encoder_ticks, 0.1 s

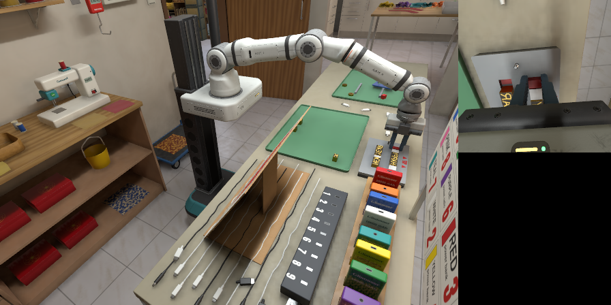R joints -1 74 40 0 66 -89, 809 9 36, 0 -1 -100, 100 1 0, 21. Torso joints 572. Base. Camera 737 -964 642, -47 65 -59, 84 53 -9
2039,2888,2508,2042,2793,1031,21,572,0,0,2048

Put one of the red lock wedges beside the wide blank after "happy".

2039,2888,2505,2044,2798,1030,11,573,0,0,2048
